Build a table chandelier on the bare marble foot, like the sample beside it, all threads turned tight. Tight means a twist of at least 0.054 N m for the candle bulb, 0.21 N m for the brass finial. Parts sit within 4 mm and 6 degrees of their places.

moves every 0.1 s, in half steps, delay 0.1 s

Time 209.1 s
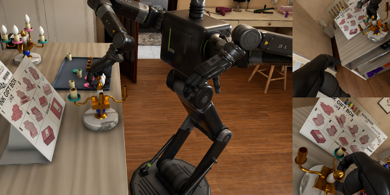C532 R459651515500600501404500473030t515524624i524568625m506570625r490543556l478542551e451574590 L556617452499600500597501522096t515512623i521394624m504394625r487393622l472396602e655584465

R497500501501390498500t500499500r500498506l501498505
R497498501498394499500r500500504l500500503e495516591
R499498502498404499500i500501500r500500504l500500503e503502568
R497498501499412497500r500500502l500500502
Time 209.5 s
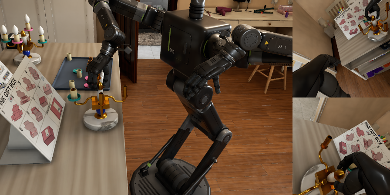C532 R460651515499600501447501415032t514523624i524570626m506570625r490541562l478540556e450576608 L556617452499600500597501522096t515512623i521394624m504394625r487393622l472396602e655584465

R496498499499422497500r500500502e505494529
R494498498498432499500r500500502e498514520
R496498499498434499500l501500501e486552516
R497500501500430500500r500499501e478588516
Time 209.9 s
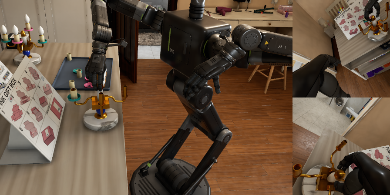C532 R460651514500600501496501400033t514523624i524571625m506570625r490541565l478540558e449579612 L556617452499600500597501523096t515512623i521394624m504394625r487393622l472396602e655584465

R497500501500426500500r500499501e478602501
R497502501500420500500l500499501e482602485
R497502501501408498500
R497500501500394500500
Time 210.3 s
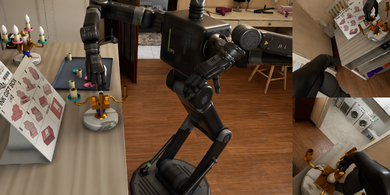C532 R459651515500600501546501411033t514523624i524571625m506570625r490540566l479539559e445598610 L555617452499600500597501522096t515512623i521394624m504394625r487393622l472396602e655584465

R498498499498388499500
R500500500498386499500
R500500500500386500500e507508395
R500500500502394501500e513490397
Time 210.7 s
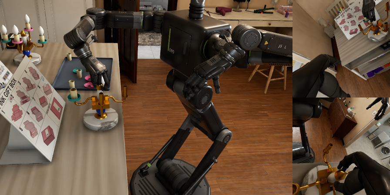C532 R459651514500600500594500467033t514523624i524571625m506570625r490540566l479539560e445604592 L555617452499600500597501523096t515512623i521394624m504394625r487393622l472396602e655584465

R499498502502434501500
R497498501502474501500
R496498505
R497500503499500502500
